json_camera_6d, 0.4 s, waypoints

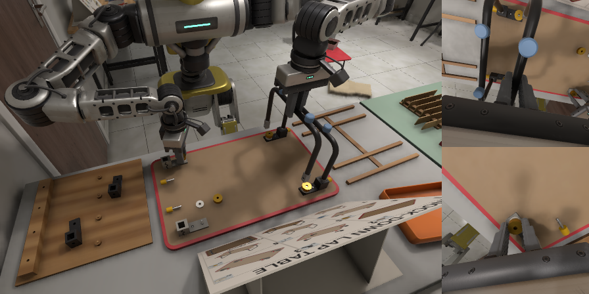R -121 27 742, 2 69 72, -10 72 -69, 23. L 182 -90 601, 2 69 72, -95 24 -21, 13. Base. Camera 591, -2 -69 -72
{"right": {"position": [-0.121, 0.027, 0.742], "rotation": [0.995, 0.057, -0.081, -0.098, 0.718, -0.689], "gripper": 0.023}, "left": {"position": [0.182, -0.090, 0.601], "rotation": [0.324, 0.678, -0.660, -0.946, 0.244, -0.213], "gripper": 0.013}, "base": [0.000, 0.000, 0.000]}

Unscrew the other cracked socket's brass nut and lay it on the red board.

{"right": {"position": [-0.121, 0.027, 0.742], "rotation": [0.738, -0.497, 0.457, 0.675, 0.523, -0.521], "gripper": 0.000}, "left": {"position": [0.182, -0.091, 0.601], "rotation": [0.324, 0.678, -0.660, -0.946, 0.245, -0.213], "gripper": 0.000}, "base": [0.000, 0.000, 0.000]}
